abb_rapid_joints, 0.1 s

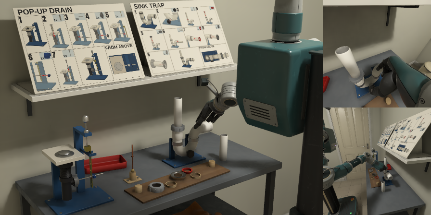R joints 26 50 -43 114 11 -69 113, 573 -199 178, 44 39 -81, 65 -76 -1, 35, tips 15 12 124, 15 80 125, 6 43 74, -10 40 66, -22 39 60. Torso joints 771. Base. Camera -657 998 757, 74 -61 -29, -64 -77 0
MoveAbsJ [25.8,50.2,-43.0,113.9,11.3,-69.5,113.3], vmax, fine, tool0;
g_MoveTo 34.6;
Set_thumb [15.1,12.1,124.1];
Set_index [15.2,80.0,125.1];
Set_middle [6.2,43.4,74.0];
Set_ring [-9.9,40.0,65.8];
Set_little [-21.6,38.9,59.9];
Set_torso [770.5];
Set_base [0.0,0.0,0.0];

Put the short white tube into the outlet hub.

MoveAbsJ [21.8,67.9,-41.0,114.2,27.2,-46.5,102.6], vmax, fine, tool0;
g_MoveTo 33.9;
Set_thumb [15.0,12.8,124.1];
Set_index [15.2,77.0,125.1];
Set_middle [6.2,43.5,73.7];
Set_ring [-9.9,39.9,65.8];
Set_little [-21.4,38.9,60.0];
Set_base [-0.1,0.0,0.0];
